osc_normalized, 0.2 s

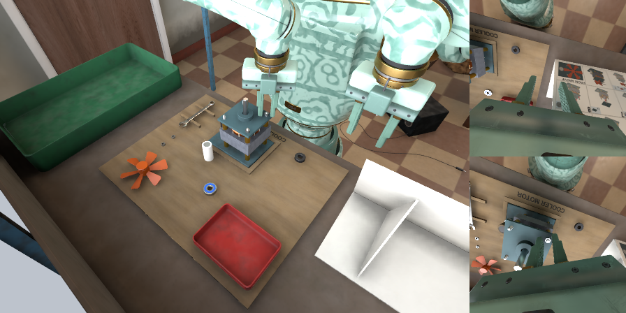R 359 38 952, 1 0 -100, -54 84 0, 18. L 352 260 1010, 1 0 -100, -1 100 0, 46. Base. Camera 777 320 1375, -47 -44 -76, -66 75 -3

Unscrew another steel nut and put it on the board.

[-0.001, 0.006, -0.004, 0.010, 0.008, -0.702, 0.67, 0.000, 0.000, 0.000, 0.000, 0.000, 0.000, 0.17, 0.000, 0.000, 0.000]
